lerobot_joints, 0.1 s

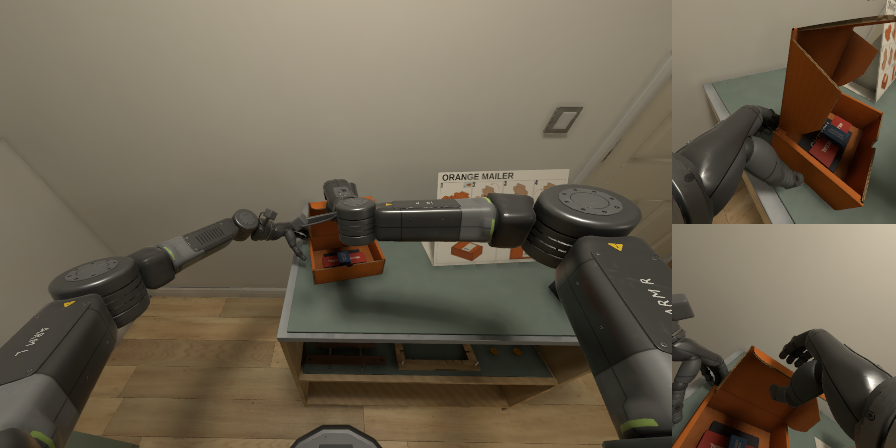R joints 96 22 -100 103 19 -68 92, 593 13 1038, 54 10 -83, 82 16 55, 44, tips 15 17 124, 21 76 125, 4 76 126, -13 77 121, -28 78 110. L joints 73 30 -88 55 134 -39 -12, 612 85 862, -26 -64 -72, -93 37 0, 80, tips 15 1 124, 21 -93 125, 4 -94 125, -12 -95 122, -27 -95 107. Torso joints 296. Base. Head 0 38. Camera 99 0 1396, 76 0 -65, 0 -100 0
{"right_j1.pos": 95.7, "right_j2.pos": 22.2, "right_j3.pos": -99.8, "right_j4.pos": 102.7, "right_j5.pos": 18.6, "right_j6.pos": -68.0, "right_j7.pos": 91.7, "right_grip.pos": 46, "right_thumb_x.pos": 15.0, "right_thumb_y.pos": 17.2, "right_thumb_z.pos": 124.4, "right_index_x.pos": 21.2, "right_index_y.pos": 76.2, "right_index_z.pos": 125.5, "right_middle_x.pos": 3.9, "right_middle_y.pos": 76.2, "right_middle_z.pos": 125.5, "right_ring_x.pos": -12.5, "right_ring_y.pos": 76.6, "right_ring_z.pos": 121.4, "right_little_x.pos": -27.9, "right_little_y.pos": 78.3, "right_little_z.pos": 109.5, "left_j1.pos": 73.0, "left_j2.pos": 30.0, "left_j3.pos": -88.2, "left_j4.pos": 55.2, "left_j5.pos": 133.6, "left_j6.pos": -39.1, "left_j7.pos": -12.0, "left_grip.pos": 83, "left_thumb_x.pos": 14.9, "left_thumb_y.pos": 0.7, "left_thumb_z.pos": 124.4, "left_index_x.pos": 21.0, "left_index_y.pos": -93.4, "left_index_z.pos": 125.3, "left_middle_x.pos": 4.0, "left_middle_y.pos": -94.2, "left_middle_z.pos": 125.2, "left_ring_x.pos": -12.2, "left_ring_y.pos": -95.0, "left_ring_z.pos": 121.5, "left_little_x.pos": -27.4, "left_little_y.pos": -95.4, "left_little_z.pos": 106.8, "t1.pos": 296.1, "forward.pos": 0.0, "left.pos": 0.0, "turn_left.pos": 0.0, "pan.pos": -0.1, "tilt.pos": 38.0}

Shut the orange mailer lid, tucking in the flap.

{"right_j1.pos": 100.2, "right_j2.pos": 19.5, "right_j3.pos": -97.8, "right_j4.pos": 94.8, "right_j5.pos": 36.4, "right_j6.pos": -64.4, "right_j7.pos": 82.0, "right_grip.pos": 46, "right_thumb_x.pos": 15.2, "right_thumb_y.pos": 17.1, "right_thumb_z.pos": 124.6, "right_index_x.pos": 20.8, "right_index_y.pos": 75.8, "right_index_z.pos": 125.5, "right_middle_x.pos": 3.9, "right_middle_y.pos": 76.2, "right_middle_z.pos": 125.6, "right_ring_x.pos": -12.5, "right_ring_y.pos": 76.5, "right_ring_z.pos": 121.6, "right_little_x.pos": -27.5, "right_little_y.pos": 78.3, "right_little_z.pos": 109.6, "left_j1.pos": 73.1, "left_j2.pos": 30.1, "left_j3.pos": -88.3, "left_j4.pos": 55.4, "left_j5.pos": 133.6, "left_j6.pos": -39.0, "left_j7.pos": -11.9, "left_grip.pos": 83, "left_thumb_x.pos": 14.9, "left_thumb_y.pos": 0.6, "left_thumb_z.pos": 124.4, "left_index_x.pos": 21.0, "left_index_y.pos": -92.9, "left_index_z.pos": 125.7, "left_middle_x.pos": 4.0, "left_middle_y.pos": -94.4, "left_middle_z.pos": 125.2, "left_ring_x.pos": -12.2, "left_ring_y.pos": -95.2, "left_ring_z.pos": 121.5, "left_little_x.pos": -27.8, "left_little_y.pos": -95.9, "left_little_z.pos": 107.1, "t1.pos": 295.6, "forward.pos": -0.1, "left.pos": 0.1, "turn_left.pos": 0.0, "pan.pos": -0.2, "tilt.pos": 38.0}
